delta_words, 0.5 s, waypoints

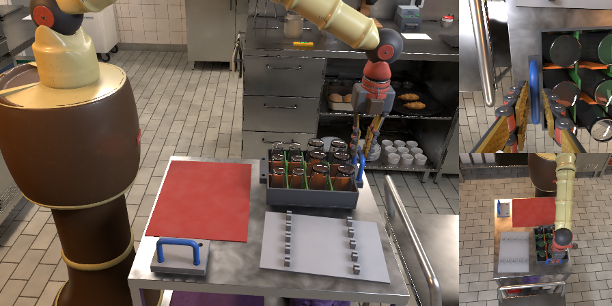R 353 568 903, 0 100 0, -100 0 7, 20. Base. Camera 699, 0 54 84, 100 0 0

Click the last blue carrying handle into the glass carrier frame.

R left 9 up 35 near 6 ccw 2
